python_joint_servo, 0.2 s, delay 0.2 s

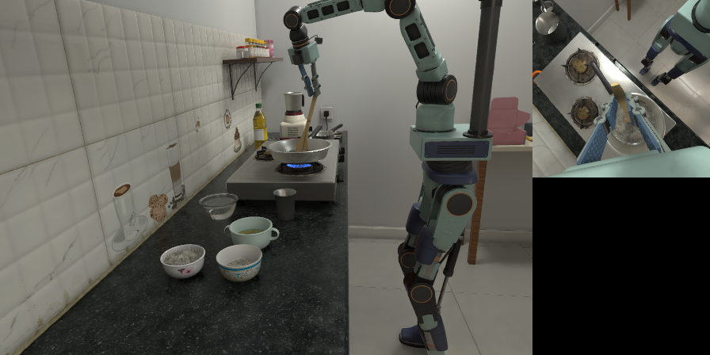R joints -50 32 -62 82 8 89 -70, 478 -4 386, -19 -32 -93, -86 51 0, 20. Torso joints 444. Base. Camera 333 1489 501, 22 -93 -29, -97 -21 -6
arm.servo_j([-0.881, 0.561, -1.081, 1.440, 0.140, 1.562, -1.217])
arm.gripper.move(0.020)
torso.move(0.444)
base.move(0.000, 0.000, 0.000)

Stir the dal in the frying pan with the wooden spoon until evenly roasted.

arm.servo_j([-0.894, 0.576, -1.113, 1.447, 0.063, 1.482, -1.266])
arm.gripper.move(0.000)
